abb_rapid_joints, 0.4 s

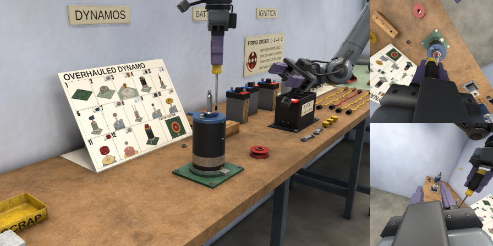R joints 27 6 -102 27 55 63 45, 389 57 276, 11 98 15, 85 -18 50, 44. L joints 28 -6 -5 63 -54 -93 -91, 550 105 310, 1 0 -100, -48 88 -1, 30. Torso joints 774. Base. Camera 143 942 427, 49 -82 -30, -86 -52 -1
T_ROB_R: MoveAbsJ [27.0,5.7,-102.1,27.3,55.2,63.3,45.3], vmax, fine, tool0;
T_ROB_R: g_MoveTo 44.1;
T_ROB_L: MoveAbsJ [28.5,-5.6,-5.0,63.3,-53.6,-92.8,-90.9], vmax, fine, tool0;
T_ROB_L: g_MoveTo 30.0;
Set_torso [773.7];
Set_base [0.0,0.0,0.0];

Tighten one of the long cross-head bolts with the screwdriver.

T_ROB_R: MoveAbsJ [27.0,5.7,-102.2,27.4,55.3,63.1,45.4], vmax, fine, tool0;
T_ROB_L: MoveAbsJ [27.7,-5.7,-4.9,65.0,-53.2,-93.2,-89.5], vmax, fine, tool0;
T_ROB_L: g_MoveTo 0.0;
Set_base [0.1,0.0,0.0];
